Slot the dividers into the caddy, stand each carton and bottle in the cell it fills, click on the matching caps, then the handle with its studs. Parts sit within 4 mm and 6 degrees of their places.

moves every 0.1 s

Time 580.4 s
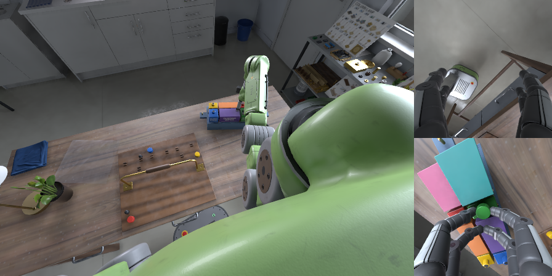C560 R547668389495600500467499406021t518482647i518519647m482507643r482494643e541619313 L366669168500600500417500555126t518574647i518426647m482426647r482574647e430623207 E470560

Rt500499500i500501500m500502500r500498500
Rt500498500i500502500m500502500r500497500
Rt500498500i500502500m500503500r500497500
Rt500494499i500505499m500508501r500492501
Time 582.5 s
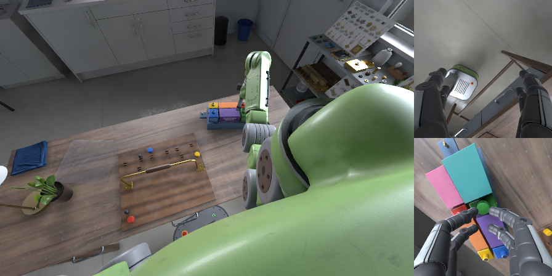C560 R547664389495600500467499406016t518485646i518517646m482516647r482483646e542617314 L366669168500600500417500555126t518574647i518426647m482426647r482574647e430623207 E470560

Rt500504500i500496500m500495500r500504500
Rt500504500i500496500m500495500r500504500
Rt500504500i500496500m500495500r500504500
Rt500504500i500496500m500495500r500504500
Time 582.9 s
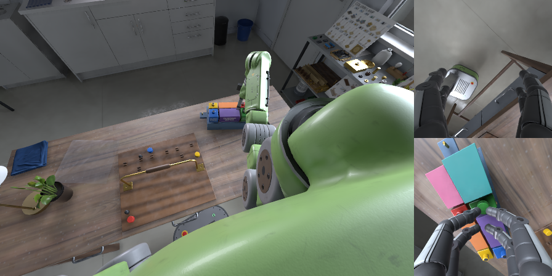C560 R547664389495600500467499406007t518490646i518513646m482510647r482488646e542617314 L366669168500600500417500555126t518574647i518426647m482426647r482574647e430623207 E470560

Rt500504500i500496500m500495500r500504500
Rt500504500i500496500m500495500r500504500
Rt500504500i500495500r500504500
R500502499i500495500r500504500
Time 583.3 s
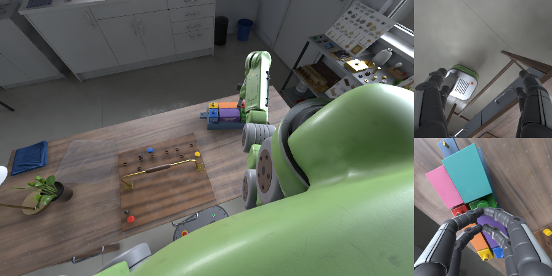C560 R547664389495600500467499406000t518495647i518509647m482506647r482491647e542617314 L366669168500600500417500555126t518574647i518426647m482426647r482574647e430623207 E470560

R500504499i500495500r500505500
R501505499t500504499i500494498m500493497r500506498
R501507499t500510495i500487493m500485492r500513493
R501510499t500516492i500479488m500477487r500521488
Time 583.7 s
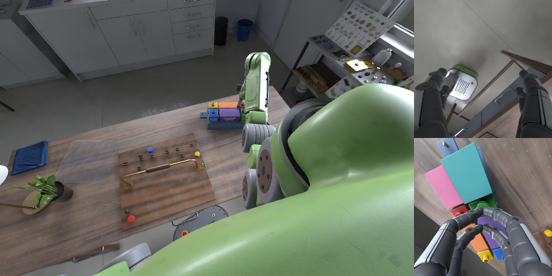C560 R547665389496600501467499406000t518496646i518507646m482505647r482494646e542617314 L366669168500600500417500555126t518574647i518426647m482426647r482574647e430623208 E470560

R500512499t500516491i500477487m500476486r500522487
Ri500477488
hold
R501506499
